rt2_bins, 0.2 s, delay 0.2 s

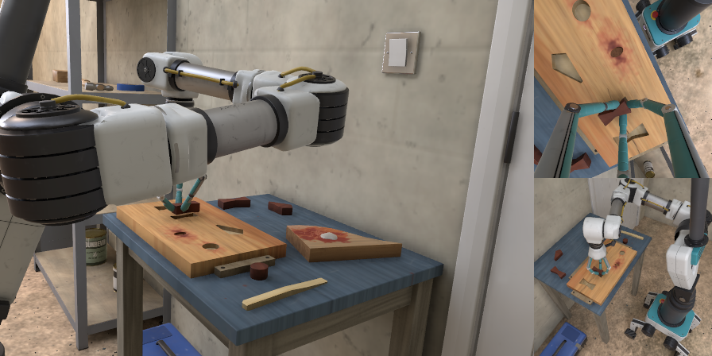R 428 200 56, 0 0 -100, -54 84 0, 16, tips 0 -14 198, 12 7 199, -13 7 199. Camera 18 -720 350, 56 80 -22, 82 -56 6

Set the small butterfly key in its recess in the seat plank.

0 127 129 125 128 128 126 254 128 128 128 128 128 128 128 128 128
